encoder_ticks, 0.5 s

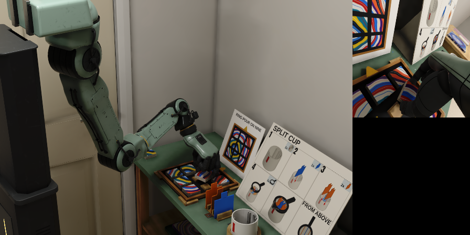R joints -18 16 85 -37 -100 86, 597 37 855, 1 1 -100, 25 -97 -1, 28, tips 20 24 148, 19 88 150, 8 54 75, -13 51 67. Torso joints 723. Camera -564 -1308 1962, 54 71 -44, 80 -60 1
1847,2228,3019,1624,907,3026,28,20,24,148,19,88,150,8,54,75,-13,51,67,723

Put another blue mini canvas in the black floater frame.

1880,2281,2930,1634,800,3221,13,20,33,147,21,78,148,8,53,76,-13,51,68,723
